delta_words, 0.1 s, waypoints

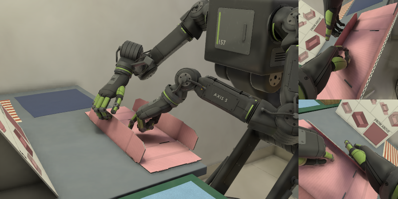R -90 393 1025, 14 99 -7, -72 6 -69, 0, tips 64 96 80, 23 81 105, 4 84 111, -13 78 106, -32 69 91. L 10 430 967, -3 100 2, 99 3 -9, 0, tips 33 -78 94, 28 -110 121, 5 -40 64, -10 -37 58, -22 -38 55. Base. Camera 438, 1 31 95, 100 -3 0

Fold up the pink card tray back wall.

R left 5 near 3 ccw 1t500500500i500499500m500500500r500500500l500500500 L right 1 down 6 near 3 tipnear 1 tipright 1t500499501i498502501m500500500r500500500l501500500 B500500500
